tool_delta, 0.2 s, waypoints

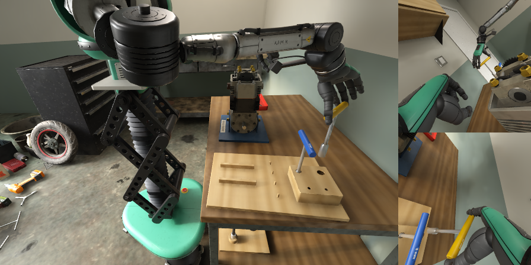R 350 227 453, 31 91 -28, 63 2 78, 96, tips 25 -11 120, 22 116 120, 4 117 124, -15 130 111, -33 115 94. L 303 198 868, 26 81 -53, -31 59 75, 7, tips 15 -32 124, 15 -62 125, 6 -44 74, -10 -40 66, -22 -39 60. Base. Camera 1242, -3 51 86, 100 6 0

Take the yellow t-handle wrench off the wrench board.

R501525448503500507500t498511502i500501499m501487503r500499500l499501499 L500501500500500500501t500500500i500500500m500500499r500500500l500500500
